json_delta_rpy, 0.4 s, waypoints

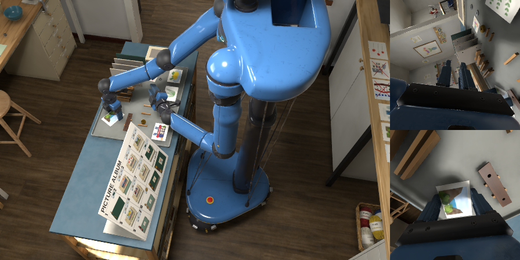R 621 -62 17, 0 0 -100, -80 60 0, 72. L 420 -138 151, 48 -86 -15, 35 35 -87, 22. Base. Camera 134 967 1510, 3 -54 -84, -100 -7 1

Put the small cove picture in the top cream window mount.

{"right": {"position": {"x": -25.4, "y": -26.3, "z": 46.7}, "rotation": {"roll": 1.7, "pitch": 0.7, "yaw": -2.8}, "grip": 0.74}, "left": {"position": {"x": 0.4, "y": 0.1, "z": -0.2}}, "base": {"forward": 0.1, "left": 0.1, "turn_left": 0.0}}
